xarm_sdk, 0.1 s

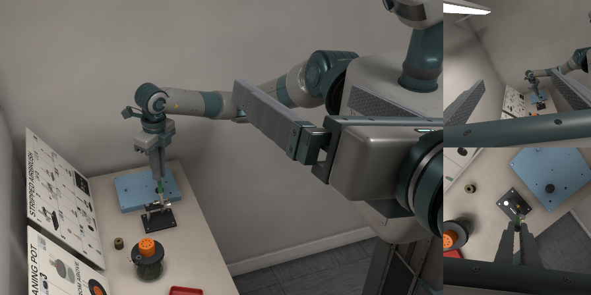R 455 -488 191, 0 0 -100, -77 -64 0, 11. L 418 240 842, 7 -98 -16, -97 -3 -24, 128. Base. Camera 630 604 1078, -26 -77 -59, -95 32 0
right.set_servo_cartesian([454.9, -488.3, 190.5, 179.9, -0.3, -50.3])
right.set_gripper_position(71)
left.set_servo_cartesian([418.2, 240.0, 841.7, -124.1, -73.3, -142.8])
left.set_gripper_position(850)
base.move(0.0, 0.0, 0.0)

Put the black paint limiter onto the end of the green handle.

right.set_servo_cartesian([456.0, -489.0, 190.8, 180.4, -0.4, -87.8])
right.set_gripper_position(45)
left.set_servo_cartesian([418.4, 239.7, 841.8, -124.0, -73.4, -142.9])
base.move(0.1, 0.0, 0.0)
